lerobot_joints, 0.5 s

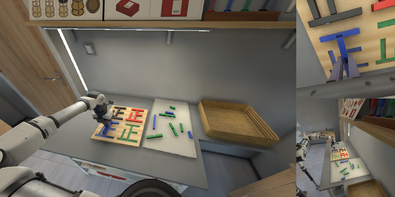R joints -87 103 99 104 79 78 -7, 645 293 63, 0 0 -100, -13 -99 0, 13. Torso joints 615. Base. Head 3 38. Camera 256 5 600, 79 4 -62, 5 -100 0
{"j1.pos": -87.0, "j2.pos": 103.2, "j3.pos": 99.1, "j4.pos": 103.7, "j5.pos": 79.0, "j6.pos": 78.0, "j7.pos": -7.4, "grip.pos": 12, "t1.pos": 615.3, "forward.pos": 0.0, "left.pos": 0.0, "turn_left.pos": 0.0, "pan.pos": 3.0, "tilt.pos": 38.0}

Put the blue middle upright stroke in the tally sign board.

{"j1.pos": -86.6, "j2.pos": 102.6, "j3.pos": 99.9, "j4.pos": 102.9, "j5.pos": 79.7, "j6.pos": 77.6, "j7.pos": -6.9, "grip.pos": 0, "t1.pos": 615.3, "forward.pos": 0.1, "left.pos": 0.0, "turn_left.pos": 0.0, "pan.pos": 3.0, "tilt.pos": 38.0}
